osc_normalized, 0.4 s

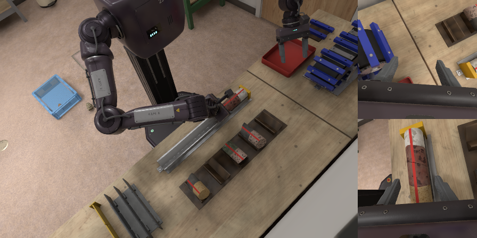R 425 27 70, -19 59 -79, 96 -5 -26, 68. L 515 336 176, 49 -30 -82, -52 -85 0, 75. Base. Camera 861 -377 982, -49 22 -84, 64 75 -18

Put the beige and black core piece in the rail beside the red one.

[0.143, -0.276, 0.270, -0.038, -0.013, -0.407, -0.24, 0.000, 0.000, 0.000, 0.000, 0.000, 0.000, -0.36, 0.000, 0.000, 0.000]
